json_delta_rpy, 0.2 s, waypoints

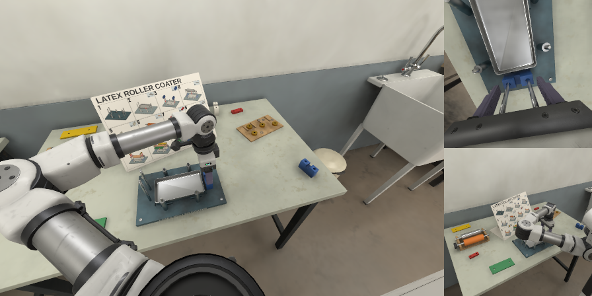R 632 -71 77, 0 -1 -100, 100 1 0, 76. Base. Head -15 45. Camera 249 -22 580, 68 -19 -71, -27 -96 0

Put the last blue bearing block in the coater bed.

{"arm": {"position": {"x": -0.5, "y": -1.9, "z": 35.0}, "grip": 0.76}, "base": {"forward": -0.3, "left": 0.1, "turn_left": 0.0}}
